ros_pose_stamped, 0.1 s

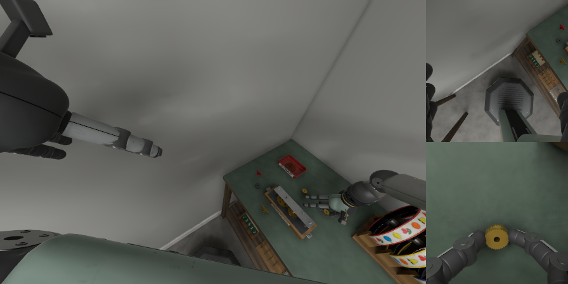R 424 -499 19, 0 0 -100, 36 93 0, 21, tips 0 -20 145, 23 99 133, 0 18 147, -23 98 133. L 243 193 594, 42 0 -91, 0 -100 0, 126, tips 0 76 145, 23 -74 147, 0 -74 147, -23 -74 147. Base. Camera 131 11 752, 66 10 -74, 15 -99 0
right_pose: {position: {x: 0.4240, y: -0.4987, z: 0.0191}, orientation: {x: 0.181, y: 0.983, z: 0.001, w: 0.002}}
right_gripper: {position: 0.0206}
right_thumb: {thumb_x: 0.0000, thumb_y: -0.0202, thumb_z: 0.1449}
right_index: {index_x: 0.0230, index_y: 0.0986, index_z: 0.1327}
right_middle: {middle_x: 0.0000, middle_y: 0.0181, middle_z: 0.1465}
right_ring: {ring_x: -0.0230, ring_y: 0.0976, ring_z: 0.1335}
left_pose: {position: {x: 0.2435, y: 0.1934, z: 0.5936}, orientation: {x: -0.977, y: -0.002, z: -0.215, w: 0.002}}
left_gripper: {position: 0.1261}
left_thumb: {thumb_x: 0.0000, thumb_y: 0.0757, thumb_z: 0.1449}
left_index: {index_x: 0.0230, index_y: -0.0741, index_z: 0.1465}
left_middle: {middle_x: 0.0000, middle_y: -0.0741, middle_z: 0.1465}
left_ring: {ring_x: -0.0230, ring_y: -0.0741, ring_z: 0.1465}
base: {forward: 0.0000, left: 0.0000, turn_left: 0.000}

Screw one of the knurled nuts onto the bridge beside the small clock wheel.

right_pose: {position: {x: 0.4238, y: -0.4988, z: 0.0239}, orientation: {x: 0.164, y: 0.986, z: -0.003, w: 0.002}}
right_gripper: {position: 0.0033}
right_thumb: {thumb_x: 0.0000, thumb_y: -0.0084, thumb_z: 0.1400}
right_index: {index_x: 0.0230, index_y: 0.0945, index_z: 0.1358}
right_middle: {middle_x: 0.0000, middle_y: 0.0003, middle_z: 0.1386}
right_ring: {ring_x: -0.0230, ring_y: 0.0951, ring_z: 0.1356}
left_pose: {position: {x: 0.2434, y: 0.1934, z: 0.5936}, orientation: {x: -0.977, y: -0.002, z: -0.215, w: 0.001}}
base: {forward: 0.0000, left: -0.0002, turn_left: 0.000}
